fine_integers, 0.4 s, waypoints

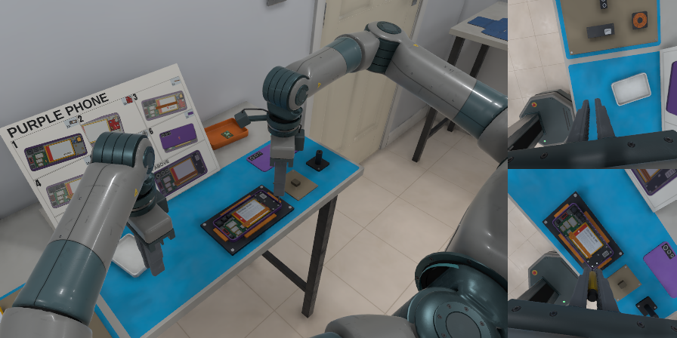R 497 42 929, 0 0 -100, 66 -75 0, 14. L 513 372 940, 0 0 -100, 100 -2 0, 13. Base. Camera 83 537 1545, 53 -53 -66, -70 -71 0
49670,4176,92859,29391,11032,0,1409,51320,37234,93969,22457,21956,11,1268,0,0,0

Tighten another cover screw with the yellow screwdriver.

49677,4173,91951,28894,12239,24,12,51297,37198,94001,22462,21957,13,1268,0,-8,0
